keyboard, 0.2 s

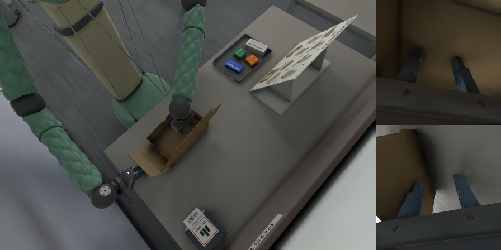R -270 887 155, 52 62 59, -40 79 -47, 49. L -94 914 355, 0 100 0, -66 0 -75, 50. Base. Camera 929, -8 93 37, 100 9 0

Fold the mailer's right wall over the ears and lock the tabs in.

R> d8 r6 w9 i2 l1
